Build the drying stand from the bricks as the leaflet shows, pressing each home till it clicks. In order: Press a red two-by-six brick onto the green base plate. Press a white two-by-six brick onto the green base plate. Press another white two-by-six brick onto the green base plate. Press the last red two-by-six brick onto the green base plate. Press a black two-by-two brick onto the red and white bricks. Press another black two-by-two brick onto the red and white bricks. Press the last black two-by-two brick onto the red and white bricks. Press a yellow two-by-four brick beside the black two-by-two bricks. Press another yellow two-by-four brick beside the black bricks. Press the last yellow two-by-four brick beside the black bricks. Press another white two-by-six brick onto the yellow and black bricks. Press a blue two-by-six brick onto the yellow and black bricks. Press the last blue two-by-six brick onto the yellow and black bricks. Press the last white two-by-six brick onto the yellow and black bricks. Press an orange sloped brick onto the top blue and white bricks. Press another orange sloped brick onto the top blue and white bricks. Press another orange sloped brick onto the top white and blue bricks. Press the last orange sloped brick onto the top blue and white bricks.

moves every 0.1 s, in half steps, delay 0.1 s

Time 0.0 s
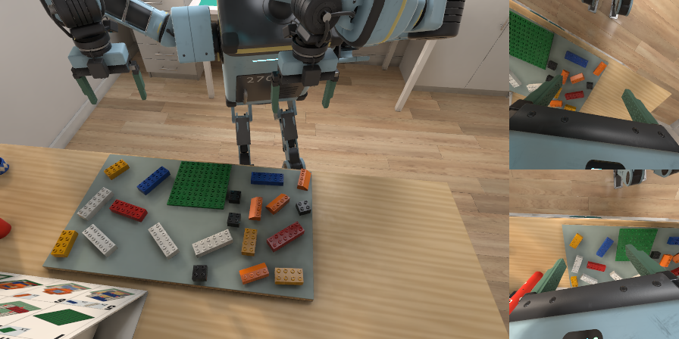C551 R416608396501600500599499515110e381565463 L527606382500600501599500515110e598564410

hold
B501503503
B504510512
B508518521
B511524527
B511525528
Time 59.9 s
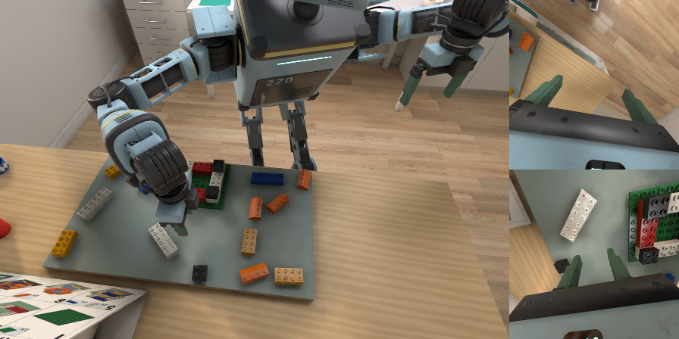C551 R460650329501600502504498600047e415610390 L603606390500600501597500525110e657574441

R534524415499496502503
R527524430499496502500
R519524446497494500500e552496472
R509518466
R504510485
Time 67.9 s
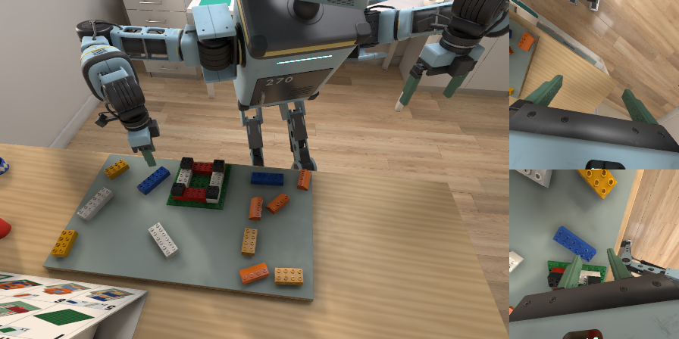C551 R424651385500600501471500596047e387598451 L603606390500600501597500525110e657574441

R427508499499464502500
R427510499500464500503
R428512497500464500500e502502517
R430516498499464502500e502506514
R437518499499466502500
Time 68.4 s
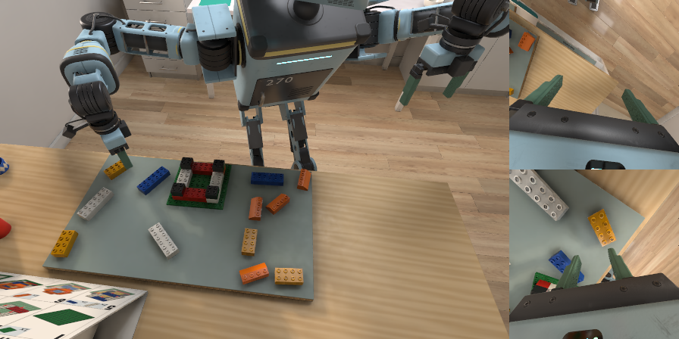C551 R404654384501600500441500581050e387597460 L603606390500600501597500525110e657574441

R447518499500468500500
R467514500500476500500
R486510499500486503500
R496506499
R500502500
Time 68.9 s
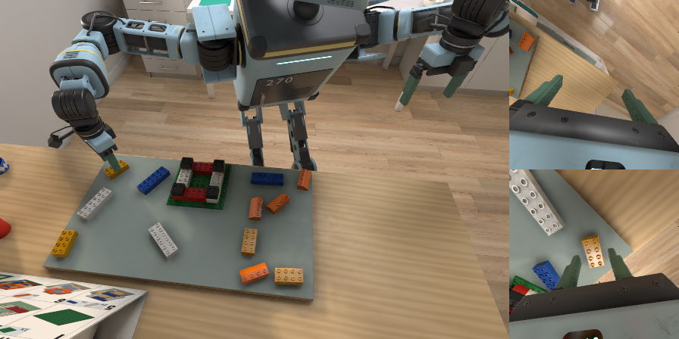C551 R394658384500600500425500566050e387597461 L603606390500600501597500525110e657574441

hold
hold
R504514501
R508528503
R506530502
R502524501
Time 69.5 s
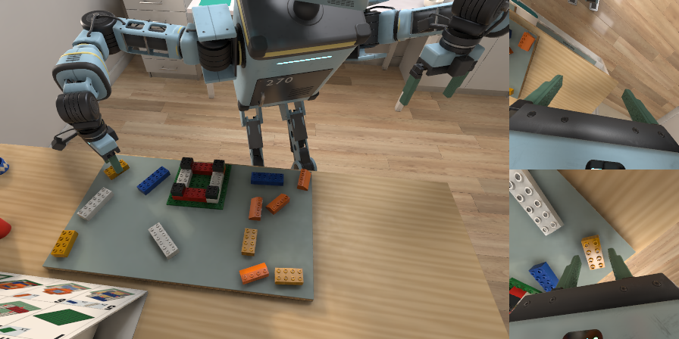C551 R395661385500600500425500566050e387597461 L603606390500600501597500525110e657574441

R500516500
R500508500
hold
hold
R500500500500500497470
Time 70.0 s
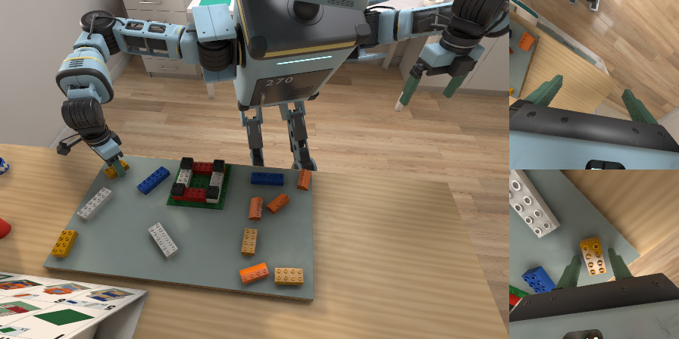C551 R395665385500600500425500566050e387597461 L603606390500600501597500525110e657574441

hold
R500500500500500500500
hold
hold
hold
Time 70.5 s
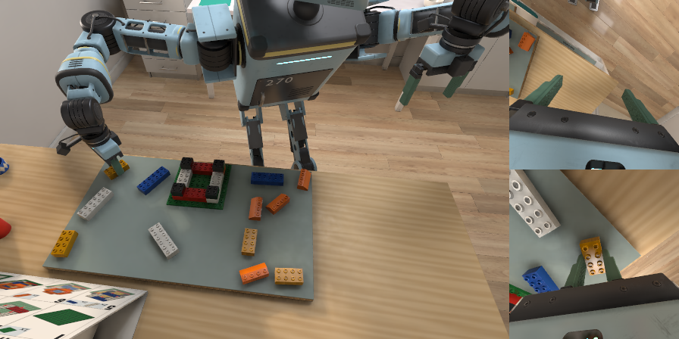C551 R395665385501600500425500566030e387597461 L603606390500600501597500525110e657574441

R507478501
R518458499500502500500e499504507
R546456500500512500500e500504497
R572466499500524500500e499502489
R584476500500530500500e499504479
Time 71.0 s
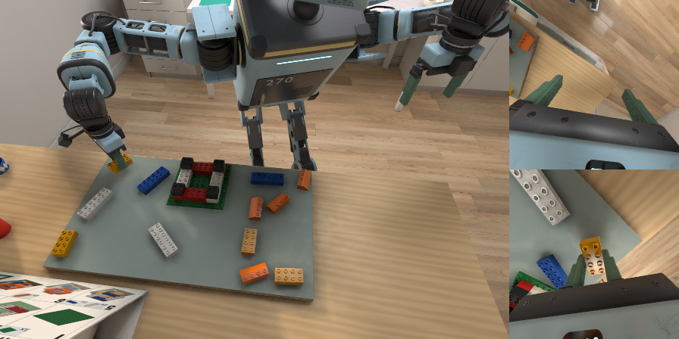C551 R400658385500600500427501569030e387597461 L603606391500600501597500525110e657574441

R587480500501534498500e498506470
R590482499501534498500e498506460
R590482499500534500500e498504458
R590486499500536500500e500510449
R588488501501536498500
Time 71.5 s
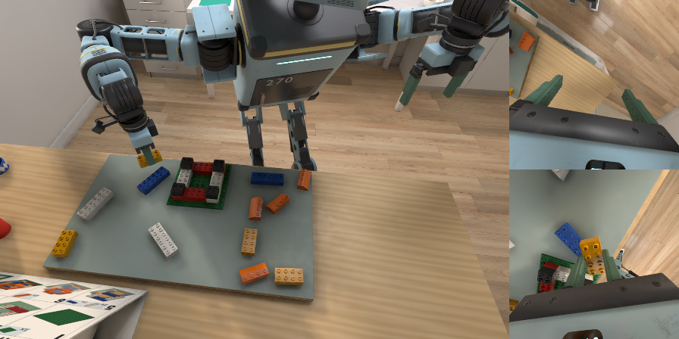C551 R426652385499600500455500589030e387598452 L603606390500600501597500525110e657574441

R588488498500536497500
R588490498501536498500
R588494501501536498500
R587496502500536500500
R576500501500536500500
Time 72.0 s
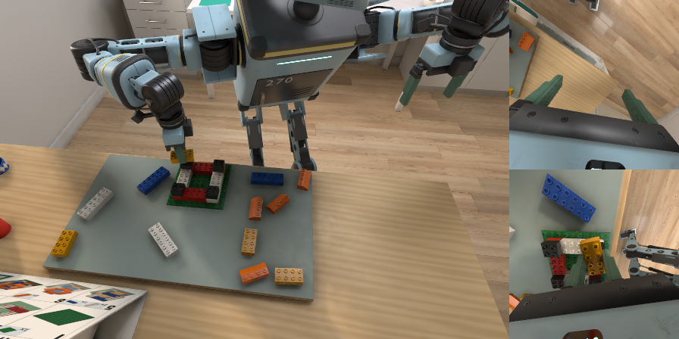C551 R448649384500600500484500599030e389602433 L603606390500600501597500525110e657574441

R557506499501534498500
R531510499501524498500
R510510500500514500500
R503508500
R500504500498502499500
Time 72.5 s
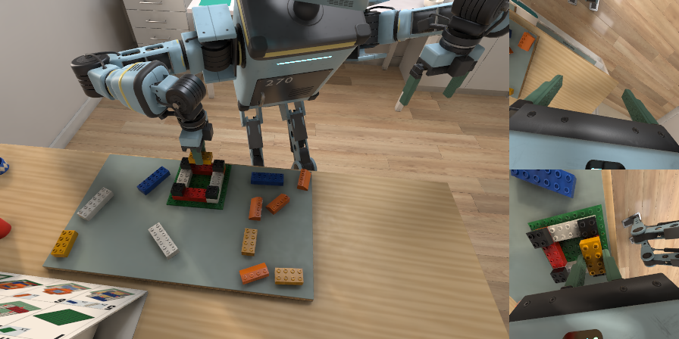C551 R461651384500600500509500600030e393606419 L603606390500600501597500525110e657574441

R500502500
R500500500500500500500
hold
hold
R500508500502500501500
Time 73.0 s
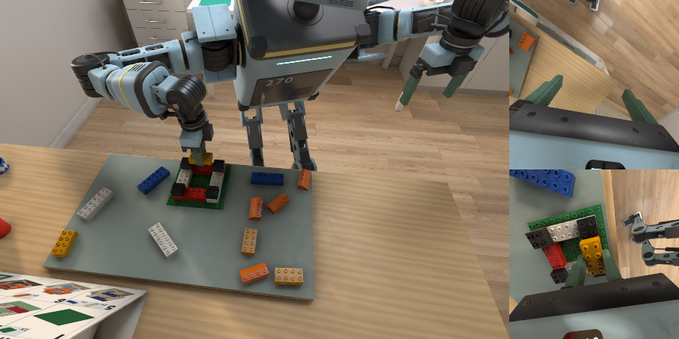C551 R461651384500600500510500600030e393606420 L603606390500600501597500525110e657574441

R502514501
R502512501
R500508500
R500506500
R500504500
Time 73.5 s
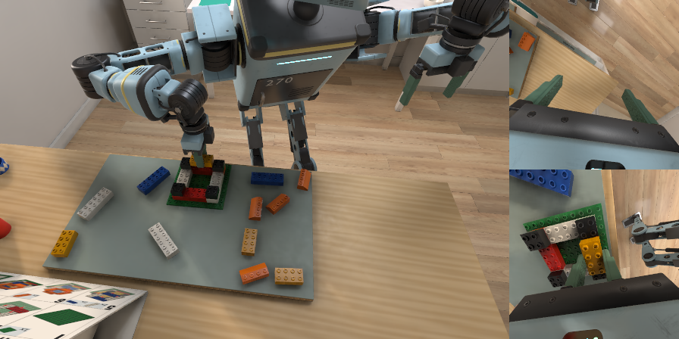C551 R462654384500600501510499600030e393606419 L603606390500600501597500525110e657574441

hold
R500502500
hold
hold
R500510500
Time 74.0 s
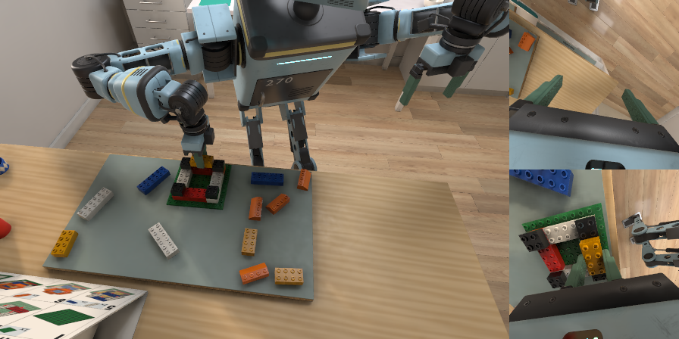C551 R462655384500600501510499600030e393607419 L603606390500600501597500525110e657574441

R499520502
R499518502499500502500
R500510500
R500512500
R500520500
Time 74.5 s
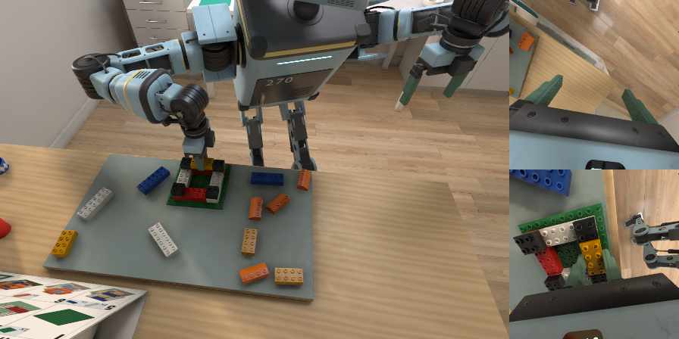C551 R461657384499600500510500599030e393607420 L603606391500600501597500525110e657574441

R500526500
R500534500
R500536500
hold
hold
R500516500
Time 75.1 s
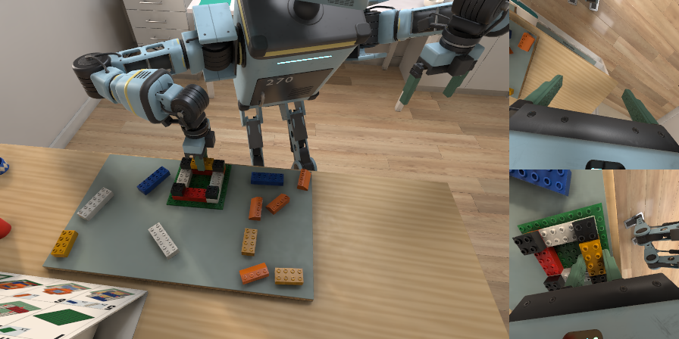C551 R461658384499600499510501599031e393607420 L604606391500600501597500525110e657574441

R500502500
R500496500
R500494500
R502494501
hold
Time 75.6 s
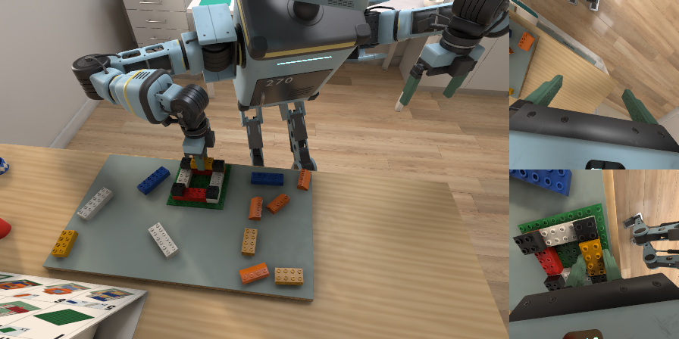C551 R461657384499600500510500600030e393607419 L603606390500600501597500525110e657574441

hold
hold
R498502499
R500506497500500503500
hold
R500504500
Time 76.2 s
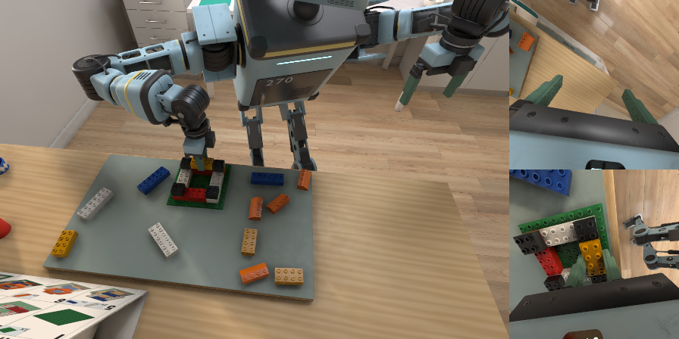C551 R462658384498600500510500600030e394607419 L603606391500600501597500525110e657574441

R498502499
R497502498
R501502498
R504502501
R503502502
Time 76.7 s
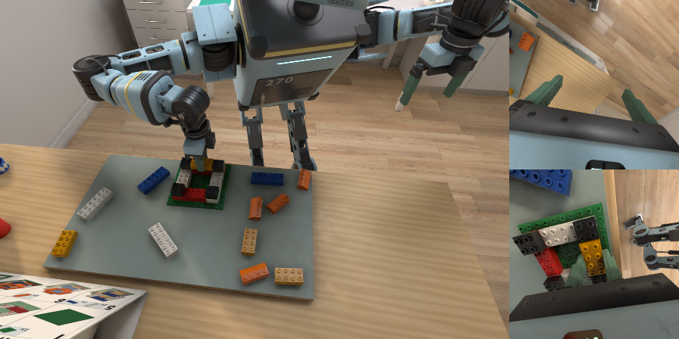C551 R461658384498600501510500599030e394608418 L603606391500600501597500525110e657574441

R499502504
R499510504
R500518500
R500524500
R500530500
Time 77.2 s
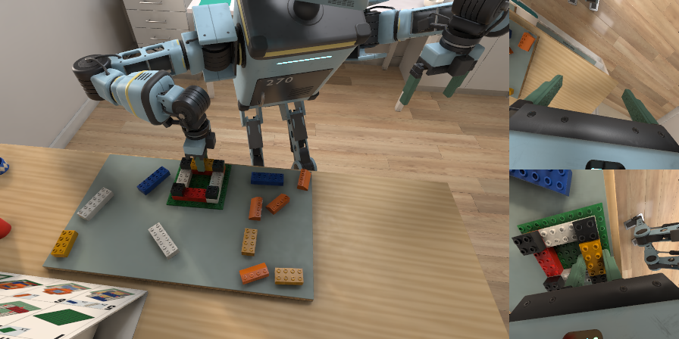C551 R461659384498600500510500599031e394608419 L603606391500600501597500525110e657574441

R500528500
hold
hold
R499514502
R499504502
R500502500
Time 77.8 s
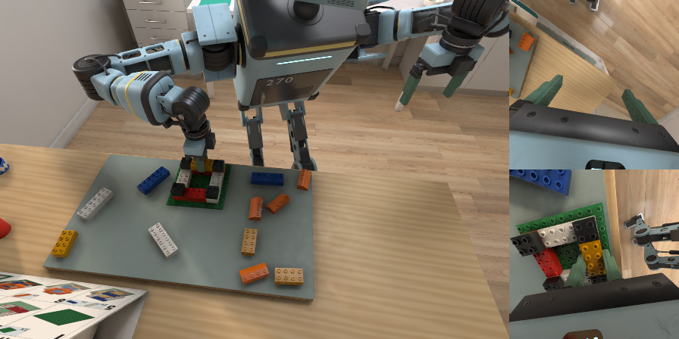C551 R461659384498600500510500599031e393608419 L603606391500600501597500525110e657574441

R500500500502500501511
hold
hold
hold
hold
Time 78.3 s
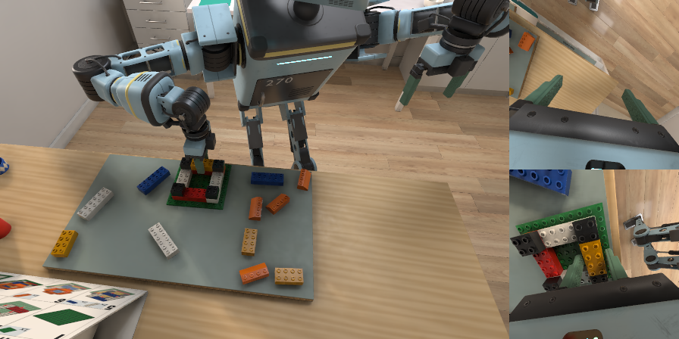C551 R461659384498600501510500599042e394608419 L603606390500600501597500525110e657574441

hold
R500476500
R505450494500500500503
R521444470e521496458
R539450447500498500500e537500430
R552464431e549504419
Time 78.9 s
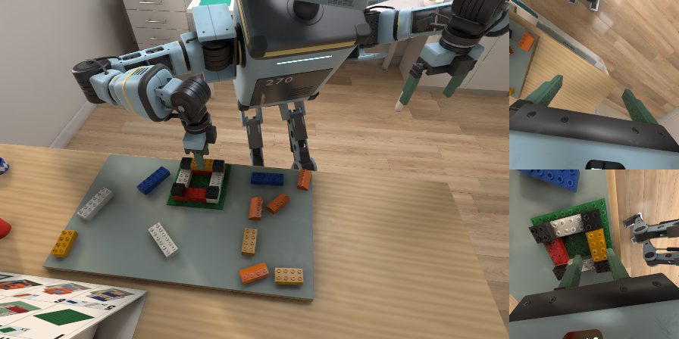C551 R464649380498600500510500600045e396607414 L603606391500600501597500525110e657574441

R557478425500498500503
R558486423
R558492423
R558496423498498499500
R558500423
